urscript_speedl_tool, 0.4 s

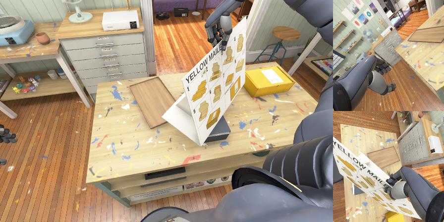R 179 275 479, 34 92 -21, -78 40 47, 0, tips 16 41 124, 22 53 126, 5 52 125, -13 50 121, -27 50 109. L -422 386 171, -1 98 21, 3 21 -98, 40, tips 15 -19 124, 21 -74 125, 4 -75 125, -12 -75 122, -27 -77 109. Base. Head -27 52. Camera 670, 0 79 62, 100 0 0

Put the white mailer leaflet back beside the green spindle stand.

speedl(in_tool([-0.119, -0.142, 0.071, -0.01, 0.18, 0.39]), a=5) # right
rq_move(254) # right
set_thumb([-0.003, 0.000, 0.000]) # right
set_index([0.000, 0.000, 0.000]) # right
set_middle([0.000, 0.000, 0.000]) # right
set_ring([0.002, -0.002, -0.001]) # right
set_little([0.000, 0.000, 0.000]) # right
speedl(in_tool([0.000, 0.000, 0.000, 0.00, 0.00, 0.00]), a=5) # left
rq_move(147) # left
set_thumb([0.000, 0.000, 0.000]) # left
set_index([0.000, 0.000, 0.000]) # left
set_middle([0.000, 0.000, 0.000]) # left
set_ring([0.000, 0.000, 0.000]) # left
set_little([0.000, 0.000, 0.000]) # left
set_base([0.000, 0.000, 0.000])
set_head([0.00, 0.00])
